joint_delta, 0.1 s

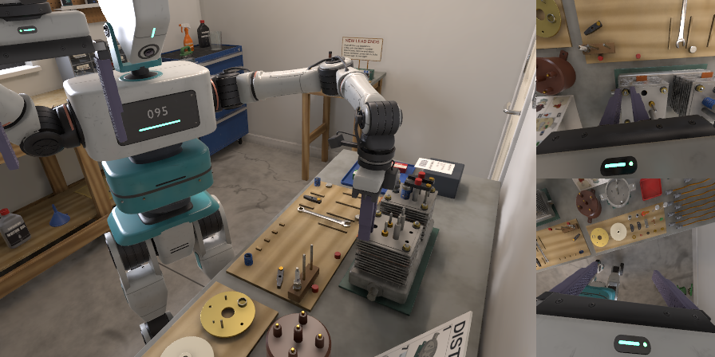R joints 151 28 -121 75 -41 107 -140, 420 -200 461, 0 0 -100, 0 -100 0, 128. L joints 103 41 -102 74 -80 89 61, 555 287 162, 0 0 -100, -48 87 0, 21. Torso joints 389. Base. Camera 953 -205 652, -73 46 -50, 55 83 -5

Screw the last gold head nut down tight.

L504501494503503496786500
